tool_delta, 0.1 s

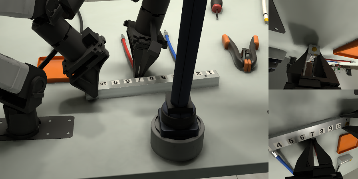R 5 556 850, -29 96 -5, -94 -29 -17, 10. L -97 561 800, 61 78 11, -17 0 99, 30. Camera 578, 0 58 82, 100 1 0

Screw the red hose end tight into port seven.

R500502500538500500496 L500500500500500500490
